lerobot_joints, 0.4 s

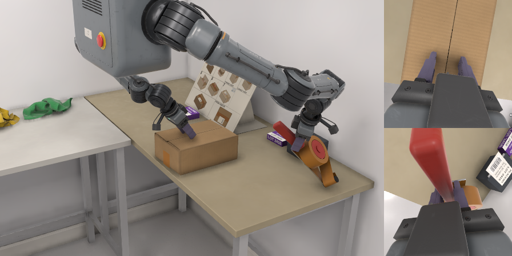R joints 54 31 -66 63 -66 -6 -25, 562 -168 165, 5 41 -91, 72 62 32, 26. L joints 13 53 -79 117 25 -59 60, 348 199 122, 57 -1 -82, -2 -100 0, 50. Torso joints 667. Base. Camera -653 -1362 972, 50 76 -41, 84 -54 1
{"right_j1.pos": 54.0, "right_j2.pos": 31.3, "right_j3.pos": -66.2, "right_j4.pos": 62.7, "right_j5.pos": -66.2, "right_j6.pos": -6.0, "right_j7.pos": -25.2, "right_grip.pos": 28, "left_j1.pos": 13.3, "left_j2.pos": 53.0, "left_j3.pos": -79.2, "left_j4.pos": 117.4, "left_j5.pos": 25.3, "left_j6.pos": -59.3, "left_j7.pos": 60.4, "left_grip.pos": 53, "t1.pos": 666.9, "forward.pos": 0.0, "left.pos": 0.0, "turn_left.pos": 0.0}

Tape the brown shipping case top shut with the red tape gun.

{"right_j1.pos": 50.8, "right_j2.pos": 33.6, "right_j3.pos": -58.9, "right_j4.pos": 67.7, "right_j5.pos": -68.2, "right_j6.pos": -2.1, "right_j7.pos": -11.6, "right_grip.pos": 0, "left_j1.pos": 13.0, "left_j2.pos": 52.2, "left_j3.pos": -79.0, "left_j4.pos": 115.6, "left_j5.pos": 23.9, "left_j6.pos": -58.5, "left_j7.pos": 61.5, "left_grip.pos": 54, "t1.pos": 666.0, "forward.pos": 0.0, "left.pos": 0.1, "turn_left.pos": 0.0}
